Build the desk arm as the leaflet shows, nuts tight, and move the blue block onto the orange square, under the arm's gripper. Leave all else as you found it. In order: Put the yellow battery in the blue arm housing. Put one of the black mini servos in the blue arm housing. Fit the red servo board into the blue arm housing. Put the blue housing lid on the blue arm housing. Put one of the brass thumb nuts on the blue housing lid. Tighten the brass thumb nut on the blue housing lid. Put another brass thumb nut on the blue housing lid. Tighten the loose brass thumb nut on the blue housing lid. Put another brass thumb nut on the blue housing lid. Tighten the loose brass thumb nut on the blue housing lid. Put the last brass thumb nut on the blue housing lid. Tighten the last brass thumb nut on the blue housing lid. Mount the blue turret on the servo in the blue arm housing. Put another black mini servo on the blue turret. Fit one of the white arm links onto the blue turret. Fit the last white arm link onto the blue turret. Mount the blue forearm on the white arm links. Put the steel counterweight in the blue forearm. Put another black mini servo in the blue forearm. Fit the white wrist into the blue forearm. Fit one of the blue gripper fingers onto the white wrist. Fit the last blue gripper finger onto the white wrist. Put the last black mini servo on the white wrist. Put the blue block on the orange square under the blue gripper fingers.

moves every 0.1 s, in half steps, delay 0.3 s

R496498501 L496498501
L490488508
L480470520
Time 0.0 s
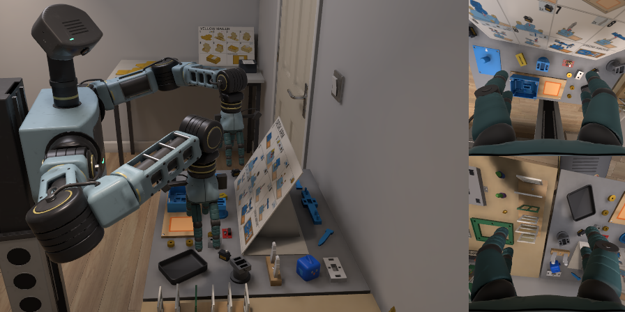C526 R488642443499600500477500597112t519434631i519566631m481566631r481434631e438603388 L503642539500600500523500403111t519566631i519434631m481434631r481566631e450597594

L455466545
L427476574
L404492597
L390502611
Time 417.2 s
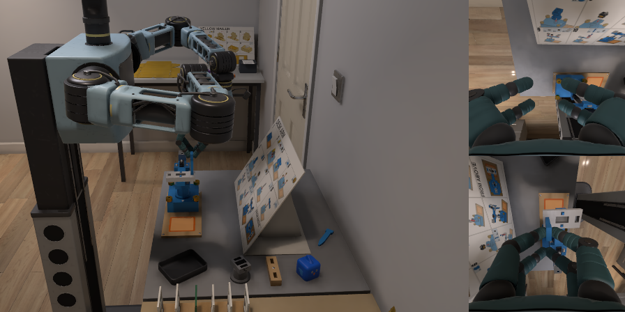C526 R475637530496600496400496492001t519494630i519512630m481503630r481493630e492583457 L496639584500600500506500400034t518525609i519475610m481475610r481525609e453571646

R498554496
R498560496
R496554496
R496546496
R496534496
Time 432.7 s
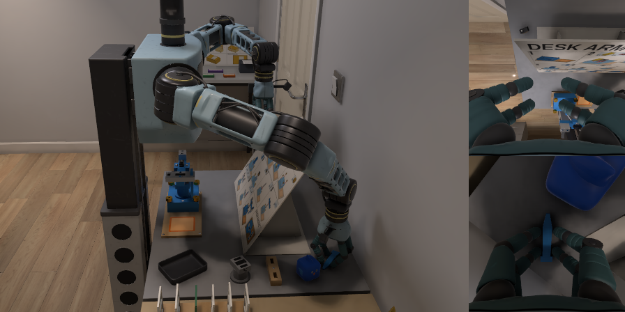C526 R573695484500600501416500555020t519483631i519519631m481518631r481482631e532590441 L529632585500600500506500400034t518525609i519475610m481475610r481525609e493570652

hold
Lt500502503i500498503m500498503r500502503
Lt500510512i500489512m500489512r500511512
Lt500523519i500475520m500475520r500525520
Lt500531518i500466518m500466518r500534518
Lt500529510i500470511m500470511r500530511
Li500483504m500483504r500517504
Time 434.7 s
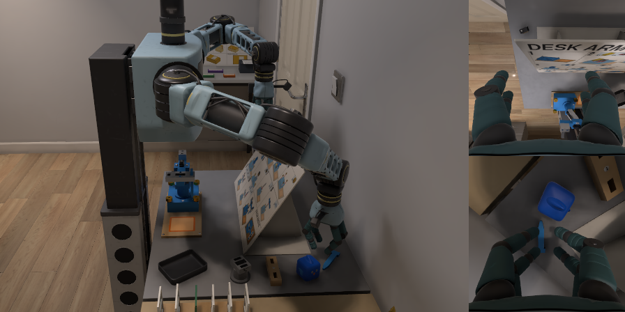C526 R562677478501600501416501555021t519481631i519519631m481519631r481481631e521580424 L528632585500600500506500400111t519566631i519434631m481435631r481566631e493570652

hold
hold
hold
hold
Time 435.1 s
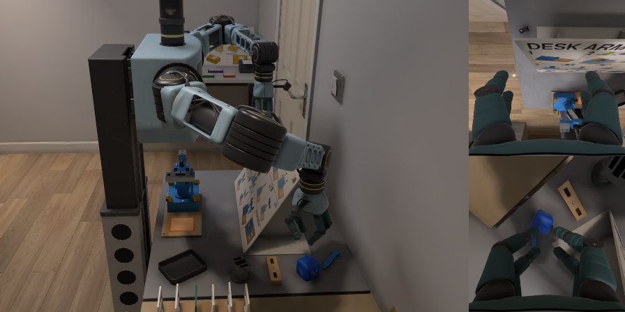C526 R551667472501600500416501555021t519481631i519519631m481519631r481481631e510579415 L528631585500600500506500400111t519566631i519434631m481435631r481566631e493570652

hold
Rt500497501i500503501m500503501r500497501
Rt500486504i500514504m500514504r500486504
Rt500472504i500531504m500531504r500469504
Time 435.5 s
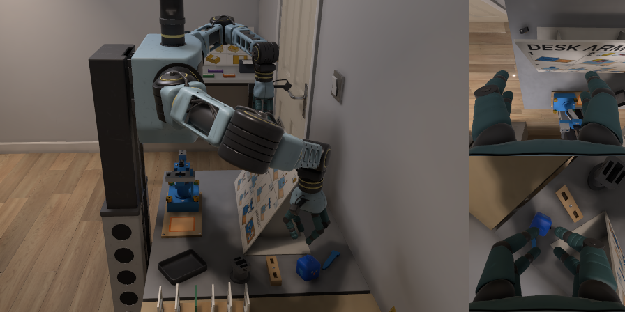C526 R551666471500600500416500555021t519481631i519519631m481519631r481481631e510579415 L529632585500600500506500400111t519566631i519434631m481435631r481566631e493570652

Rt500462500i500540500m500540500r500460500
Rt500466497i500535497m500535497r500465497
Rt500479496
Rm500511497
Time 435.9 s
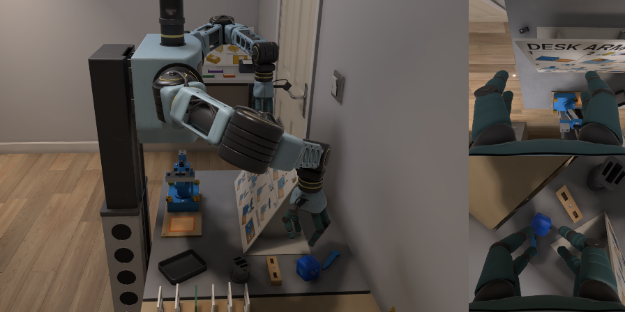C526 R551666471500600500416500555059t519462635i519537635m481537635r481463635e510579415 L529632585500600500506500400111t519566631i519434631m481435631r481566631e493570652

hold
Rr500498499
R500502500t500512500i500489500m500489500r500511500
R506506504m500488500r500511500
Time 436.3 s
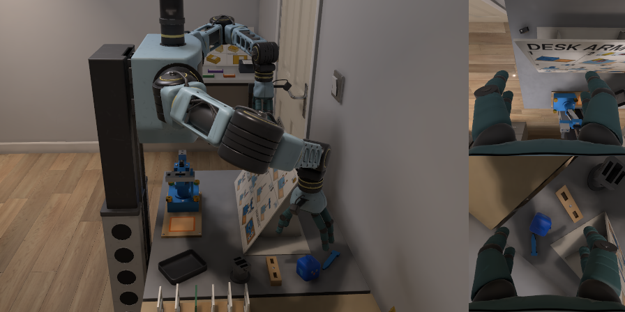C526 R551666471500600500416500555112t519434631i519565632m481565632r481435632e510579415 L529632585500600500506500400111t519566631i519434631m481435631r481566631e493570652

R510512507t500511499i500490499r500511499
R513514509t500510499i500491499m500491499r500509499
R515516509t500511497i500490499m500490499r500510499
R515516509t500512491i500489496m500490497r500511495
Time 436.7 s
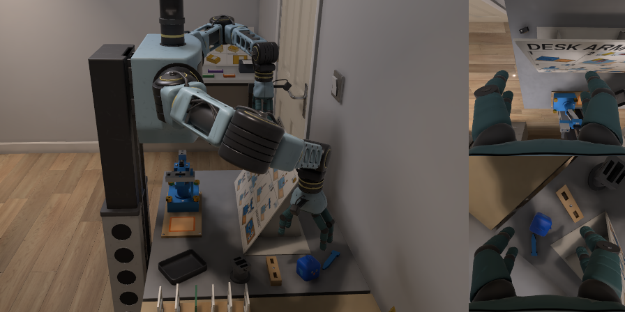C526 R551667472500600500416500555093t519446631i519555632m481555632r481445632e511579416 L528631585500600500506500400111t519566631i519434631m481435631r481566631e493570652

R515516509500502498500t500516485i500488490m500489491r500512489
R515518511t500515484i500483483m500485484r500518482
R517522513t500512488i500485484m500485484r500515485
R521524513i500488487m500488487r500511488
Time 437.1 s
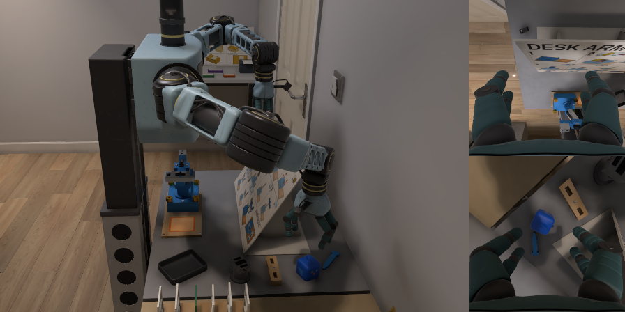C526 R554670473500600500417500555064t519462623i519543628m481543629r481458627e514580418 L529632585500600500506500400111t519566631i519434631m481435631r481566631e493570652

R523526513i500496494m500492491r500504495
R523526513500502500500t500502498i500498497m500497496r500502497
R523526513i500498498m500498498r500502498
R523526513i500497499m500498500r500503499
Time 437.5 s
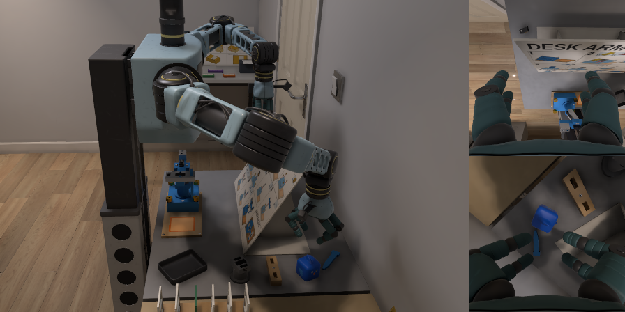C526 R558674475500600500417500556037t519474611i519527612m481527612r481473612e518581421 L529632585500600500506500400111t519566631i519434631m481435631r481566631e493570652

R523526513t500503499i500495498m500495498r500505498
R523526513t500501499i500499499m500499499r500501499
R523526513500502498500t500499500
R523526513r500498500
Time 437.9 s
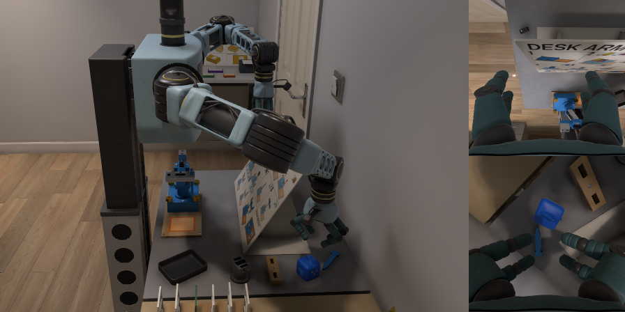C526 R561678477500600500417500556034t519475610i519525610m481525611r481475610e521583424 L529632585500600500506500400111t519566631i519434631m481435631r481566631e493570652

R523526513i500501500
R521528513
R521526513
R519528513500502500500
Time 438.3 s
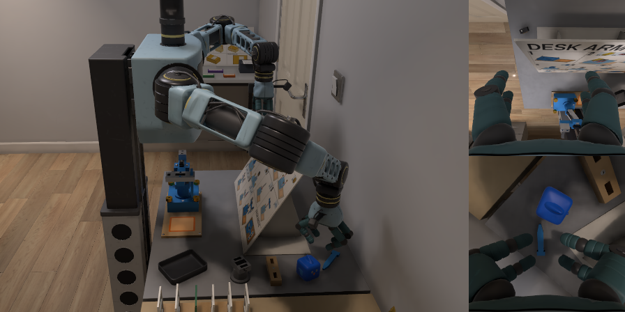C526 R565682479500600500418500557033t519475609i519525610m481525610r481475609e525586429 L529632585500600500506500400111t519566631i519434631m481435631r481566631e493570652

R517526511
R515526509
R514526507
R514524507
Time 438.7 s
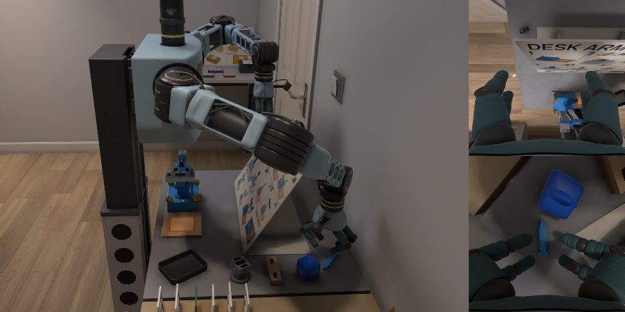C526 R569687481499600500418500558034t519475609i519525610m481525610r481475609e528589433 L529632585500600500506500400111t519566631i519434631m481435631r481566631e493570652

R511526509
R511526509
R510520507500502498500
hold
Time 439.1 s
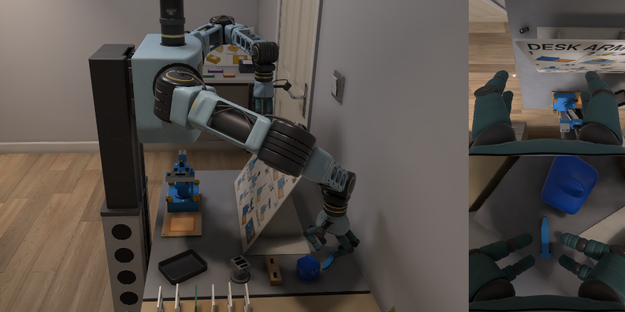C526 R571691483499600500418500558034t519475609i519525610m481525610r481475609e529592437 L529632585500600500506500400111t519566631i519434631m481435631r481566631e493570652

hold
R500502500
hold
hold
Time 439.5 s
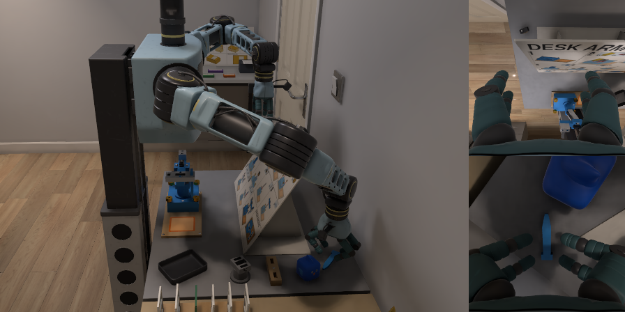C526 R573694483500600500419500558034t519475609i519525610m481525610r481475609e530593439 L529632585500600500506500400111t519566631i519434631m481435631r481566631e493570652

hold
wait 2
R498516498t500505500i500496500m500496500r500505500e505502510
R498532498e505514516
R498542500i500496500m500496500
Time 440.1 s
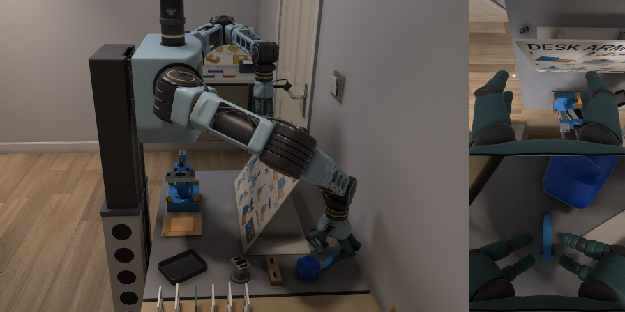C526 R573694484500600500419500558034t519475609i519525610m481525610r481475609e530594439 L529632585500600500506500400111t519566631i519434631m481435631r481566631e493570652

R496540500t500505500i500495500m500494500r500505500
R496528500t500505500i500495500r500505500
Rt500505500i500495500m500494500r500505500
Rt500505500i500495500m500494500r500505500
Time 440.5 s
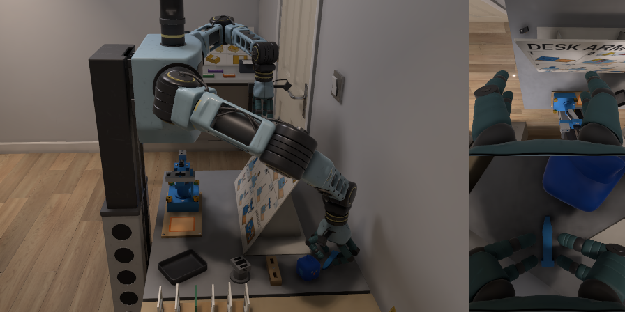C526 R573699483500600500419500559024t519480609i519520609m481520610r481480609e531596441 L529632585500600500506500400111t519566631i519434631m481435631r481566631e493570652

Rt500505500i500495500m500495500r500505500
Rt500505500i500495500m500495500r500505500
Rt500500499i500499499m500499499r500501499
Rt500501498i500497497m500497497r500503497
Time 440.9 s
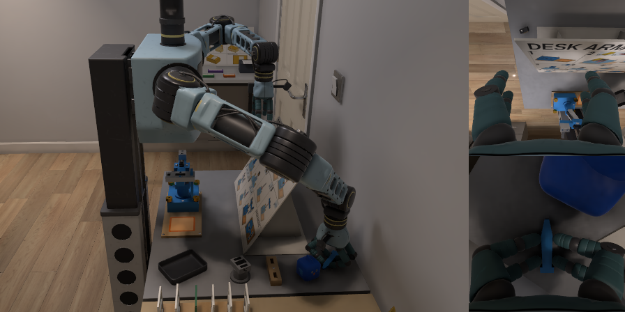C526 R573701484500600500419500558013t519486609i519515609m481514609r481485609e531597442 L528632585500600500506500400111t519566631i519434631m481435631r481566631e493570652

Rt500503497i500494496m500494496r500505496
hold
Ri500495497
hold
hold
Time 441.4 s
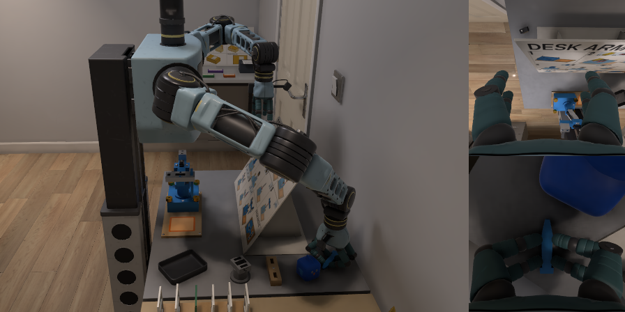C526 R573701483500600500419500558009t519488608i519513608m481512608r481487609e531597442 L529632585500600500506500400111t519566631i519434631m481435631r481566631e493570652

R496460498
R494420498
R490374499
R484348499
R480332499e475418446
R480326499e471418450 Le502496498
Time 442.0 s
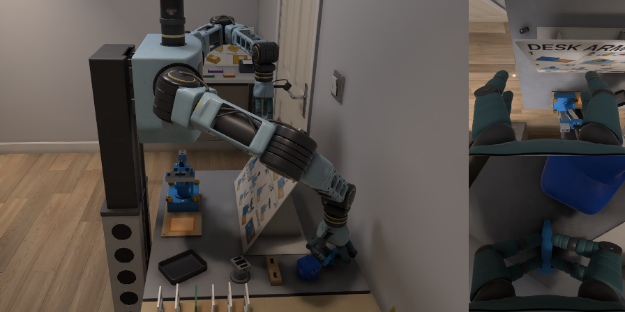C526 R572695483501600500419501558009t519488608i519513608m481512609r481487609e530592438 L529632585500600500506500400111t519566631i519434631m481435631r481566631e493570652

R480326499e467422454
R480326497e468426464
R478326497
R478326497
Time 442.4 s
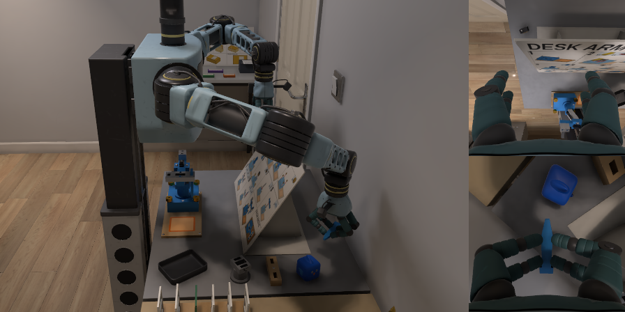C526 R570670483501600500419501559009t519488608i519513608m481512609r481487609e525579429 L528632585500600500506500400111t519566631i519434631m481435631r481566631e493570652

R478334499
R480350499
R484394499
R492438500
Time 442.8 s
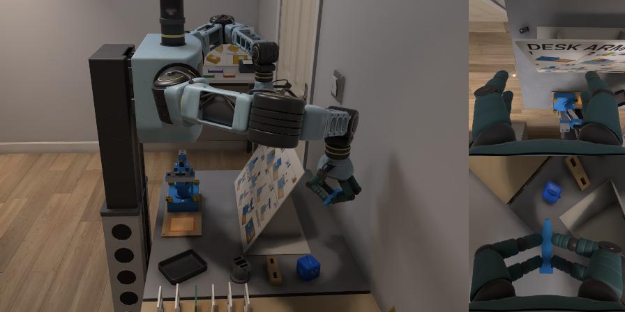C526 R567643483501600500419501559009t519488608i519513608m481512609r481487609e520569424 L529632585500600500506500400111t519566631i519434631m481435631r481566631e493570652

hold
hold
hold
hold
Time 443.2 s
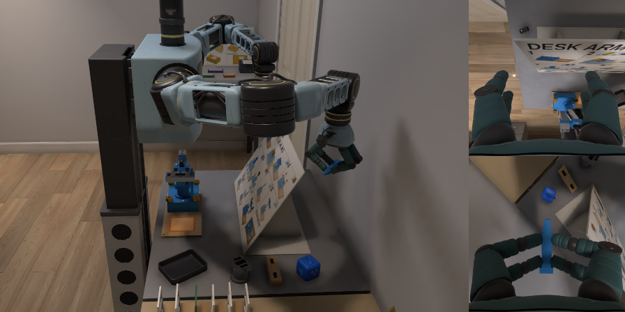C526 R565627483501600500419501558009t519488608i519513608m481512609r481487609e518566423 L528632585500600500506500400111t519566631i519434631m481435631r481566631e493570652

hold
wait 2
R498500502
hold
hold
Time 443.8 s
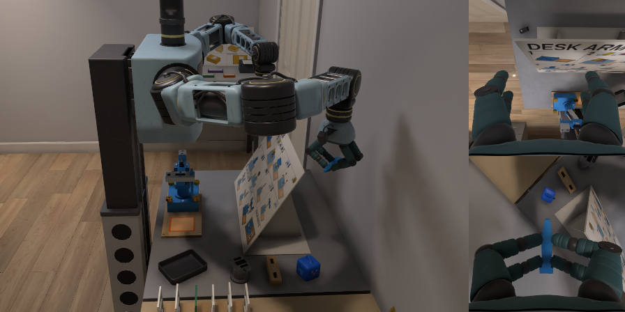C526 R566626483500600500419500558009t519488608i519513608m481512609r481487609e518565423 L529632585500600500506500400111t519566631i519434631m481435631r481566631e493570652

hold
B499500500
B492500500
B479500500
B464500501
B451500501
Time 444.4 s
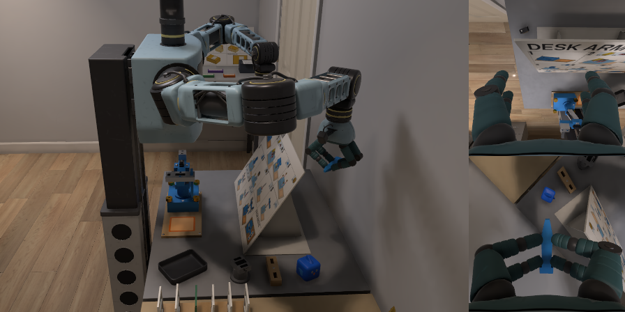C526 R565626483500600500419500558009t519488608i519513608m481512609r481487609e517565423 L528632585500600500506500400111t519566631i519434631m481435631r481566631e492570652

B442500501
B438500501
R500500500 L500500500 B438500501
B443500501
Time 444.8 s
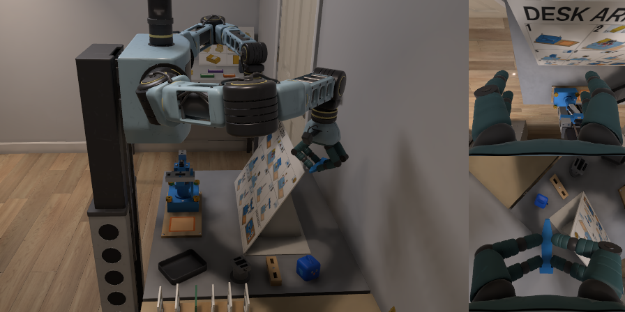C526 R550626482500600500419500558009t519488608i519513608m481512609r481487609e499565422 L513632584500600500506500400111t519566631i519434631m481435631r481566631e473570651

B452500501
B464500501
B478500500
hold
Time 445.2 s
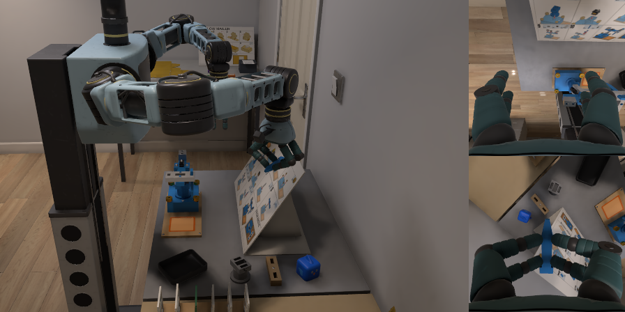C526 R525626481500600500418500558009t519488608i519513608m481512609r481487609e476565421 L487631583500600500507500400111t519566631i519434631m481435631r481566631e450570650

hold
hold
hold
hold
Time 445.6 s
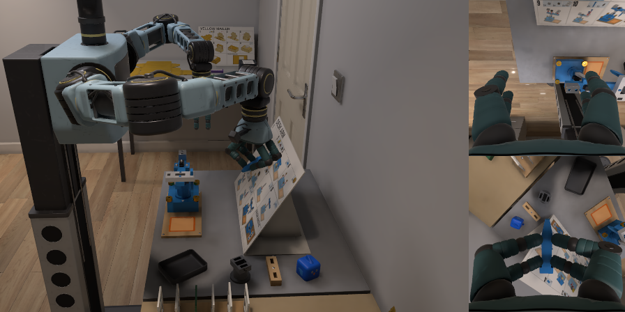C526 R516626480501600500419501558009t519488608i519513608m481512609r481487609e471565420 L479631582500600500507500400111t519566631i519434631m481435631r481566631e444570649

hold
hold
hold
hold
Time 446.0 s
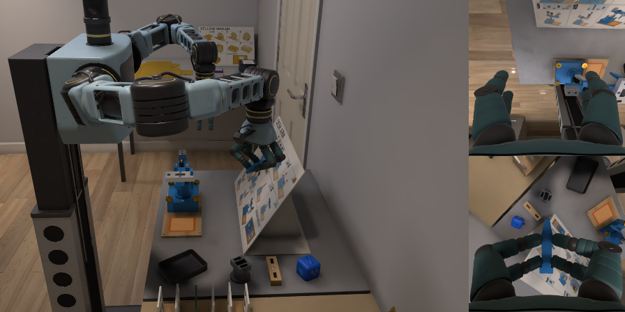C526 R518626480500600500419500558009t519488608i519513608m481512609r481487609e471565420 L480632582500600500507500400111t519566631i519434631m481435631r481566631e444570649

R500480500 L503496478492498499500t500490500i500511500m500511500r500489500
R494466504502496498500 L505492456484494499500t500488500i500512500m500512500r500488500
R478484525519474489500 L506488436476492496500t500489500i500511500m500511500r500488500
R465518550537448480500 L511488427472490496500t500490499i500511499m500511499r500489499
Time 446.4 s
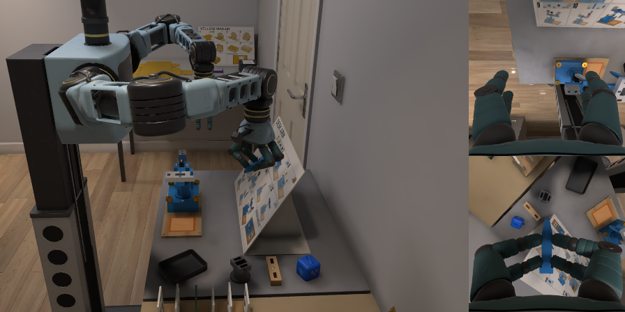C526 R518626480500600500419500558009t519488608i519513608m481512609r481487609e471565420 L480632582500600500507500400111t519565631i519435631m481435631r481565631e444570649

R453552571556428476500 L514488419468490496500t500490500i500511500m500511500r500489500
R448566581568416477500 L516486411464488496500t500489500i500511500m500511500r500488500
R444572586575412483500 L516486405462488495500t500489500i500512500m500512500r500488500
R446574587577412491500 L516486405460488493500t500489500i500511500m500512500r500488500e529500480
